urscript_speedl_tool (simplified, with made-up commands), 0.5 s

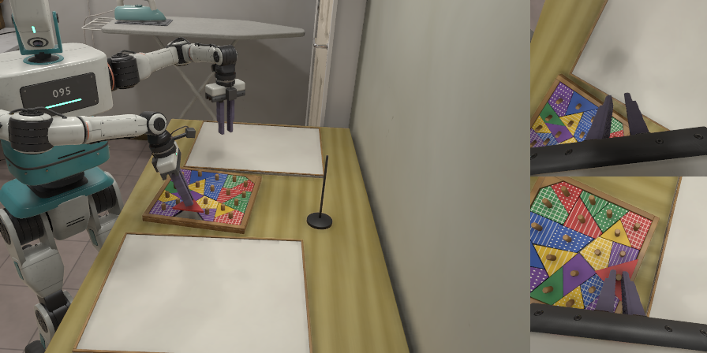R -195 762 1149, 33 94 3, 11 -1 -99, 12. L -110 687 1487, 0 100 0, 80 0 60, 24. Base. Camera 832, 2 51 86, 100 -4 0

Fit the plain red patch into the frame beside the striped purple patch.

right: speedl(in_tool([-0.022, -0.001, 0.057, 0.00, 0.00, 0.00]), a=5)
right: rq_move(255)
left: speedl(in_tool([0.000, 0.000, 0.000, 0.00, 0.00, 0.00]), a=5)
left: rq_move(207)
set_base([0.000, 0.000, 0.000])
